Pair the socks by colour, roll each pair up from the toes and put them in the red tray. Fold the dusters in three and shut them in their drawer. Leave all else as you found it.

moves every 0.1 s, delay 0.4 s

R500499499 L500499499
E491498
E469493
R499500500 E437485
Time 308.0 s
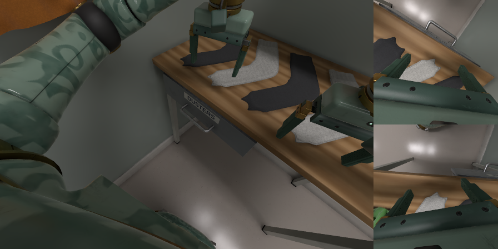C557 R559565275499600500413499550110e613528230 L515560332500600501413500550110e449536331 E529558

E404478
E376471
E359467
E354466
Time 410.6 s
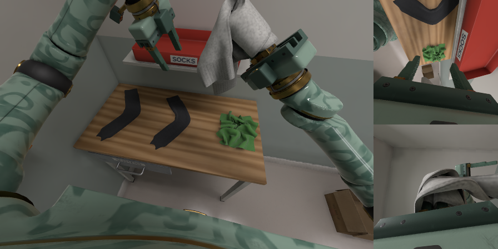C554 R520523322430450551478583551006e604584251 L486556349535593515545470584070e416550316 E511554

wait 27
R499500500498498501500
R498501500497496502500
R498502500495494502500
R497503501493492503500 L500500500500500500497
R497504501492491503500
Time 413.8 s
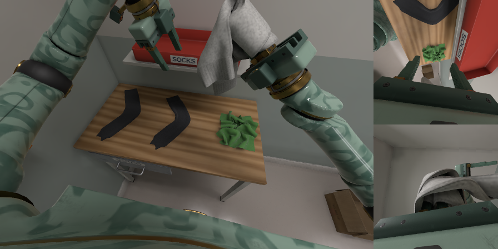C554 R520523322430450551478583551006e605584251 L486556349535593515545470584070e416550316 E511554

R496505501490489503500
R496506501489489504500
R496505501489488504500
R496506501488488503500
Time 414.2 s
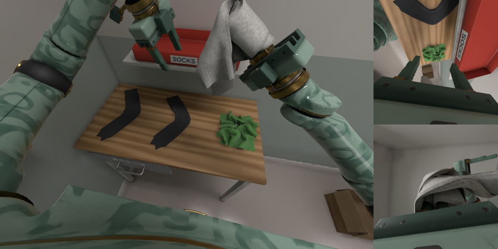C554 R519524323428451549470586541006e605583252 L486556349535593515545470584067e416550316 E511554

R497506501487488503500 L500499499500500500497
R497506501487488503500
R498507501487489503500
R498507501487489502500
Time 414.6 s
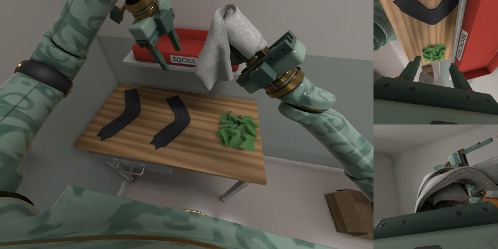C554 R517527324423454544459589522006e607579254 L486556349535593515545470584067e416550316 E511554

R498507501487489502500
R498506500487489502500
R499506500486490502500 L499500500500500500497
R499507500486490502500
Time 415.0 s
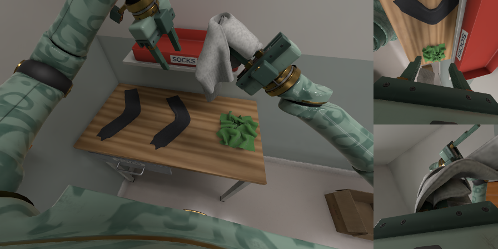C554 R516530324418457539453588497006e610574255 L486556349535593515545470584064e416550316 E511554

R499507501486489501500
R500507501485489501500
R501507501485490501500
R501507500485491501500
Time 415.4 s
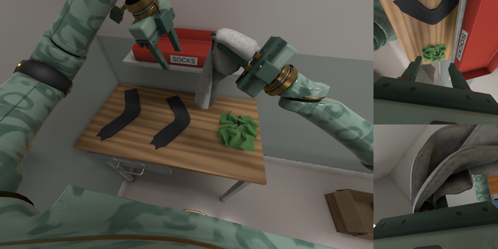C554 R515532325414461534452583473006e612569257 L486556349535593515545470584061e416550316 E511554

R501507501485491500500 L500499499500500500497
R501507501485491500500
R502507501485491500500
R502507500484491500500
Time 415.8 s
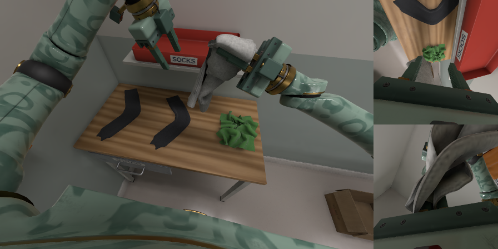C554 R516535325411465528455573449006e614563259 L486556349535593515545470584061e416550316 E511554

R502507500484491500500e503482505
R503506500484492500500e503482504
R504506501484492499500e502485503 L500500499500500500497
R504507500483492499500
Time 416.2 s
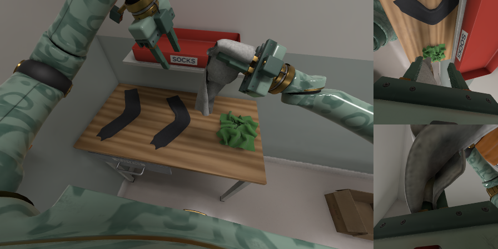C554 R516539326408470524463559428006e615557260 L486556349535593515545470584058e416550316 E511554

R504507500483492499500
R504506500483493499500
R505506500483493498500
R505506500483493498500 L500499500
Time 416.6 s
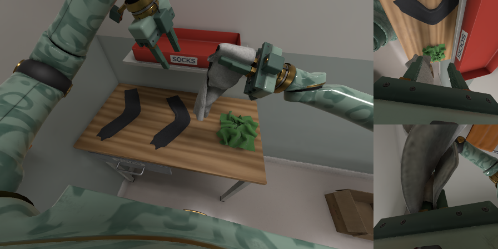C554 R518541326405475519472540412006e616551262 L486556349535593514545470584055e416550316 E511554

R506506501483493498500 L500499500500500500496
R506506501483494498500
R506506500483494498500
R506505500482494498500
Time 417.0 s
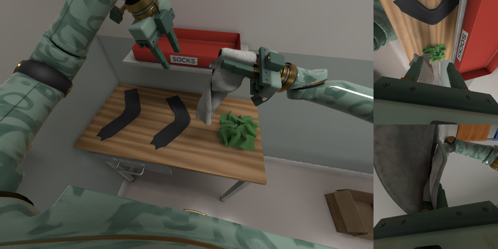C554 R520544327403480514482516403006e616546263 L486556349535593514545470584055e416550316 E511554

R507505500482495498500
R508505500482495498500
R508505500482495498500 L500500499500500500497
R508504500482495497500
